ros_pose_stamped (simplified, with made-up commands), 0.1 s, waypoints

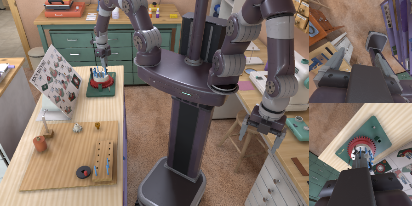R -57 -586 981, 0 0 -100, 99 12 0, 4. L 272 388 1154, 0 0 -100, 0 -100 0, 94. Base. Camera 924 372 1738, -68 -40 -62, -53 85 3
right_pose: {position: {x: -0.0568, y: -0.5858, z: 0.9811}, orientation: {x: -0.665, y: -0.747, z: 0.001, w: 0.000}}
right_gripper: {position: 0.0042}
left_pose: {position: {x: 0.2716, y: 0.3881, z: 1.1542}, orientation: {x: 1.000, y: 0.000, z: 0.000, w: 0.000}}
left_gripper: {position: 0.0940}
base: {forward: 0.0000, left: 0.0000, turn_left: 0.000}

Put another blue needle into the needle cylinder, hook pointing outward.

right_pose: {position: {x: -0.0568, y: -0.5858, z: 0.9791}, orientation: {x: -0.662, y: -0.749, z: 0.001, w: 0.001}}
right_gripper: {position: 0.0002}
left_pose: {position: {x: 0.2719, y: 0.3885, z: 1.1540}, orientation: {x: 1.000, y: 0.000, z: 0.000, w: 0.001}}
base: {forward: 0.0001, left: 0.0002, turn_left: 0.001}
